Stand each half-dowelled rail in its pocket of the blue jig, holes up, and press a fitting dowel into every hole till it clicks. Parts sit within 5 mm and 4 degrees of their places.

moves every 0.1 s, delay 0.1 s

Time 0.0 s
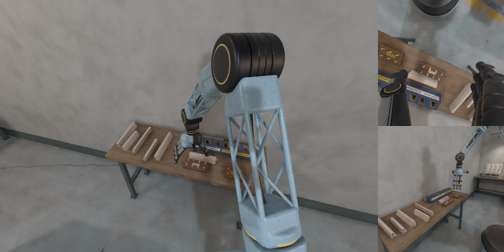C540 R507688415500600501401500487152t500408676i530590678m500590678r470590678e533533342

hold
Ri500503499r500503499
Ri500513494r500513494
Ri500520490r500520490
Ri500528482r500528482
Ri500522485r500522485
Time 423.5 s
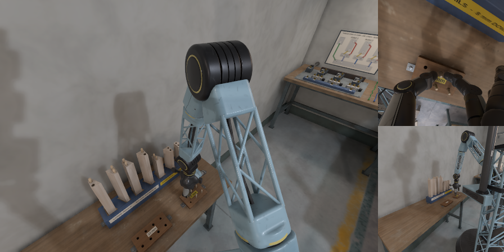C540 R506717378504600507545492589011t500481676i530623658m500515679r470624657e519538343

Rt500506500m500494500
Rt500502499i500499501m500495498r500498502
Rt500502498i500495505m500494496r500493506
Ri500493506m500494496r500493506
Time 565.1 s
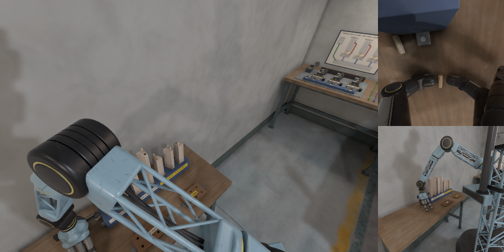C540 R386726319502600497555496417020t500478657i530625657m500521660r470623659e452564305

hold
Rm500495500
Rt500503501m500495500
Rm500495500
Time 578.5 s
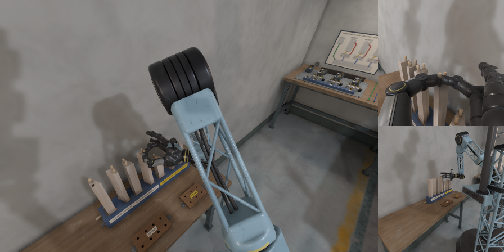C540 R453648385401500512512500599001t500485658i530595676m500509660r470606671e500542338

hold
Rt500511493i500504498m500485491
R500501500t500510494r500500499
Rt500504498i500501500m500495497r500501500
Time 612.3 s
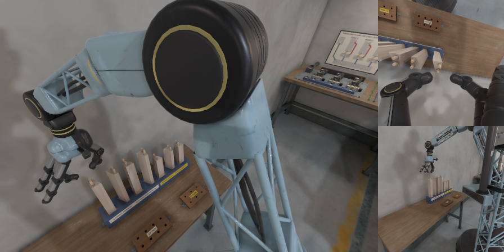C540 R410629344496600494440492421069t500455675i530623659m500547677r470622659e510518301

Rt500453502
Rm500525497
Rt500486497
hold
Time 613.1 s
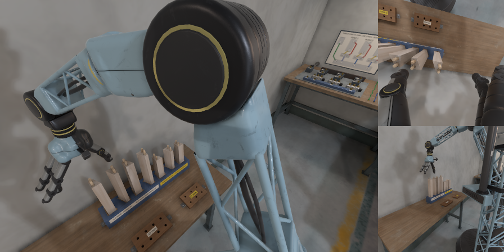C540 R411629344496600494436492423152t500411677i530622659m500586678r470622660e510518301

R503503498501511500500t500504500m500496500
R500506500500507500500t500504500m500495500
R498509502t500504500m500495500
R497509502t500503500m500495500
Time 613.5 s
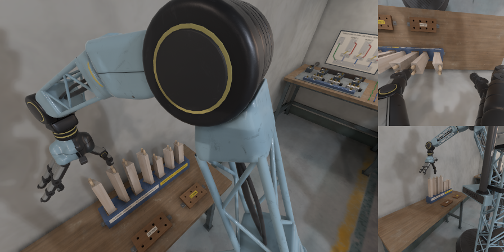C540 R411631343495600495427493432142t500416676i530622660m500581678r470621660e510517299

R498506501t500503500m500495500
Rt500503500m500495500
R500502501t500503500m500495500
Rt500503500m500495500
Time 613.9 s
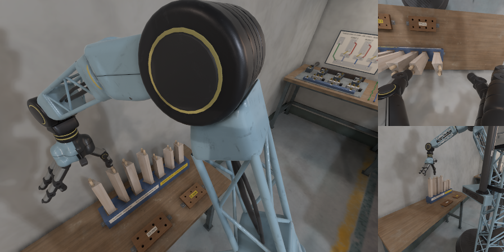C540 R410633344495600495427493432131t500420676i530622660m500574678r470621660e509518301

Rt500504500m500495500
Rm500495500
Rt500504500m500495500
Rt500504499m500495500
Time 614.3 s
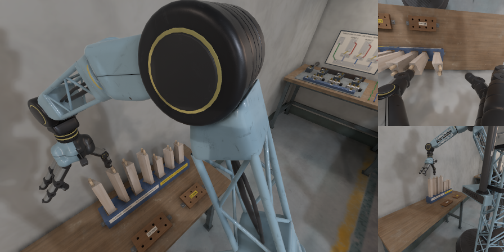C540 R410633344495600495427493432122t500423676i530622660m500569678r470621660e508518301

Rt500504499m500495500
Rt500504500m500495500
Rt500504500m500495500
Rt500504500m500495500
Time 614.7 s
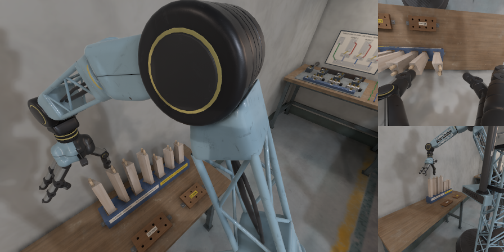C540 R410633344495600495427493432111t500428676i530622660m500562678r470621660e508518301

Rt500505500m500495500
Rt500505500m500495500
Rt500505500m500495500
Rt500505500m500495500
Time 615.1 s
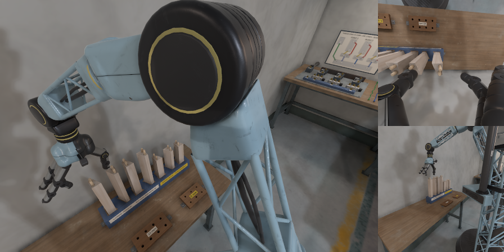C540 R410633344495600495427493432102t500432676i530622660m500558678r470621660e508518301

Rt500505500m500495500
Rt500505500m500495500
Rt500505500m500495500
Rt500505500m500495500
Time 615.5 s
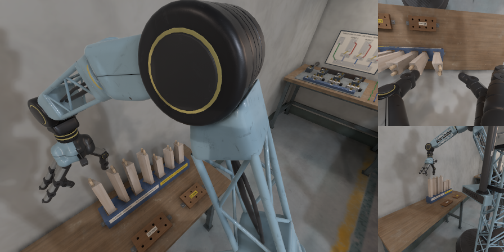C540 R410633344495600495427493432090t500438676i530622660m500551678r470621660e508518301

Rt500505500m500495500
Rt500505500m500495500
Rt500504500m500495500
Rt500504500m500495500
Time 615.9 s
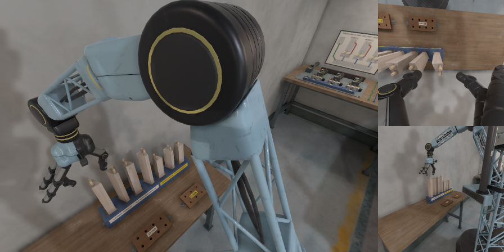C540 R410633344495600495427493432080t500443676i530622660m500546678r470621660e508518301

Rt500505500m500495500
Rt500505500m500495500
Rt500505500m500495500
Rt500505500m500495500
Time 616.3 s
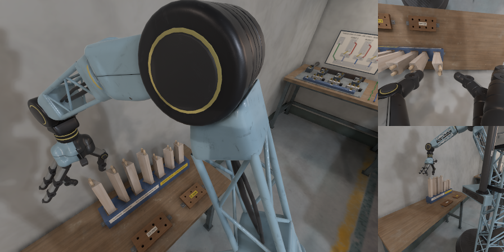C540 R410633344495600495427493432069t500448676i530622660m500540678r470621660e508518301

Rt500505500m500495500
Rt500505500m500495500
Rt500505500m500495500
Rt500505500m500495500
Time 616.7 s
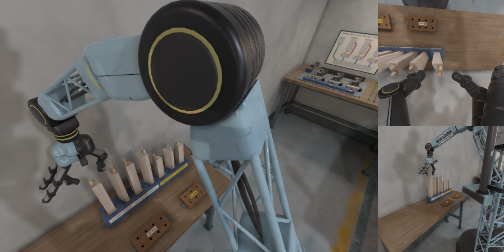C540 R410633344495600495427493432059t500453676i530622660m500535678r470621660e508518301

Rt500505500m500495500
Rt500505500m500495500
Rt500505500m500495500
Rt500505500m500495500
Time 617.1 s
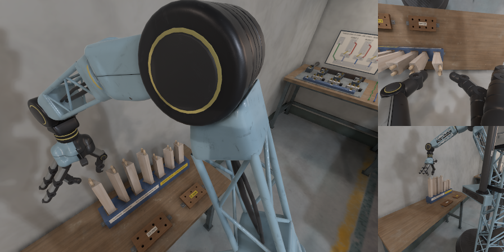C540 R410633344495600495427493432049t500457676i530622660m500530678r470621660e508518301

Rt500505500m500495500
Rt500505500m500495500
Rt500505500m500495500
Rt500505500m500495500
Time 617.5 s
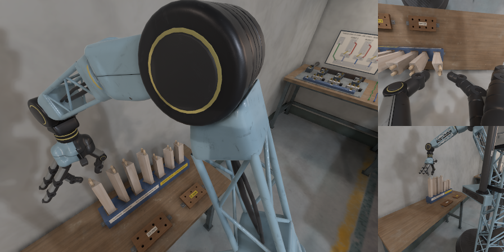C540 R410633344495600495427493432037t500463676i530622660m500523678r470621660e508518301

Rt500505500m500495500
Rt500505500m500495500
Rt500505500m500495500
Rt500505500m500495500
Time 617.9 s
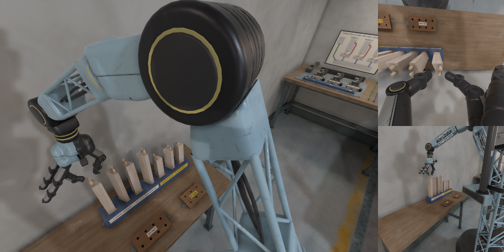C540 R410633344495600495427493432026t500468676i530622660m500518678r470621660e508518301

Rt500505500m500495500
Rt500505500m500495500
Rt500505500m500495500
Rt500505500m500495500
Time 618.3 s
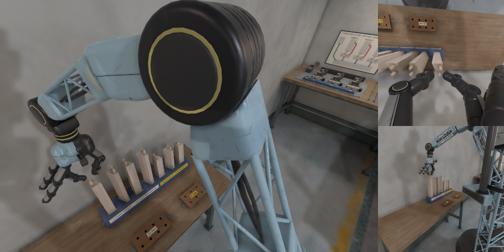C540 R410633344495600495427493432017t500473676i530622660m500513678r470621660e508518301

Rt500505500m500495500
Rt500505500m500496500
Rt500505500
Rt500505500
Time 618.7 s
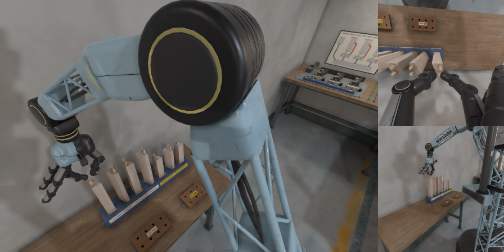C540 R410633344495600495427493432005t500479676i530622660m500507678r470621660e508518301

Rt500505500
Rt500505500
Rt500505500
Rt500505500
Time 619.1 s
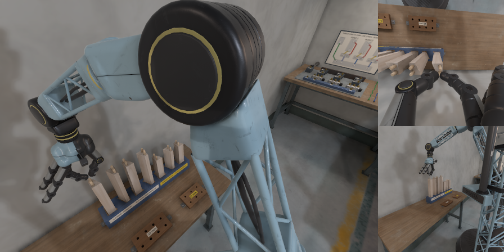C540 R410633344495600495427493432000t500484676i530622659m500507678r470621660e508518301

Rt500505500
Rt500505500
Rt500503499m500495498
R500503500t500503498i500499500r500500499
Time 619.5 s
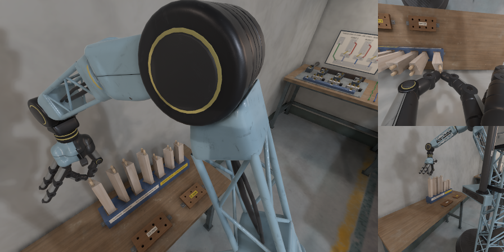C540 R410633344495600495427493432000t500488676i530622659m500508679r470621660e508518301

R499512499t500503498i500497502r500498501
R499519499500499500500i500497503r500498502
R499517499i500499500m500495498r500499500
R500511500i500501499
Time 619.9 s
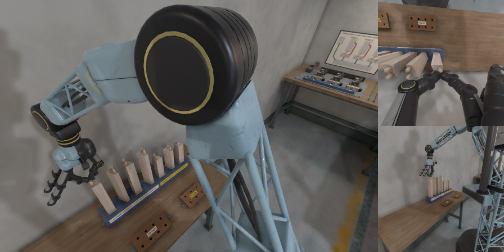C540 R410638344495600495427493432000t500488676i530616664m500507678r470615665e507519302

R501509500
R501511500t500505498i500497502m500491496r500504496
R501514500i500498501m500491497r500507495
R501515500500500500500i500499500r500508494
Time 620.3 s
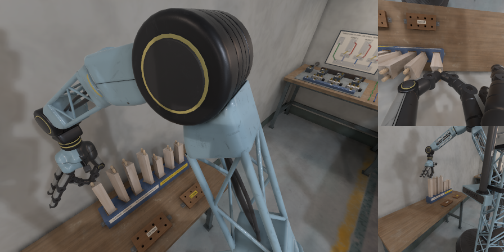C540 R410642344495600495427493432000t500488675i530614665m500506677r470612667e505520303

R501512500i500502499
hold
hold
R501502500i500500499r500502499
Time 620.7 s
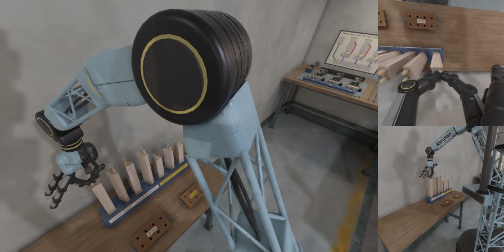C540 R410642344494600495427492432000t500489675i530617664m500506677r470619662e505520303

R501494500500501499500i500502498
R503490502500506499500i500502498
R507487503500512499500i500501499m500493497
R512487507500522498500t500505498i500499501m500492496
